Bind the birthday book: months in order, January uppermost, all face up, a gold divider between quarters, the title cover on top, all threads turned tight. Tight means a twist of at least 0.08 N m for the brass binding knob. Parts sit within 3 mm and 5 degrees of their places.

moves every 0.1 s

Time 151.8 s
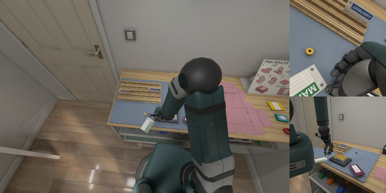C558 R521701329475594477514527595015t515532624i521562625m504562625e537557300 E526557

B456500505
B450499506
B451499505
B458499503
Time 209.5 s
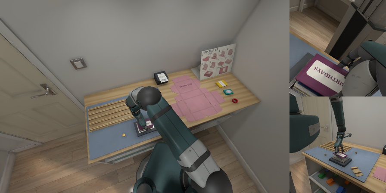C558 R502722325521598507533500406043t516508624i515587625m506544572e507597308 E526557

R500503500
hold
R500502500
R500501500
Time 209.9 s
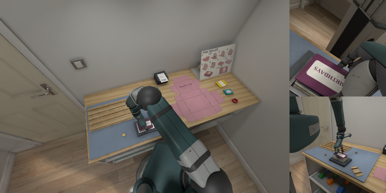C558 R502723325519598509534502406043t516508624i515587625m506544572e507597308 E526557

hold
hold
R501500501
R501501501
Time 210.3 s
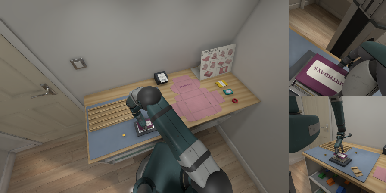C558 R502723325519598509533502406043t516508624i515587625m506544572e507597308 E526557

R500503501
R500504500
R500504500
R500504500
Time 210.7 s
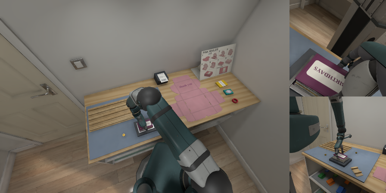C558 R502725325519598508533502406043t516508624i515587625m506544572e507598308 E526557

R500504500
R500504500
hold
hold
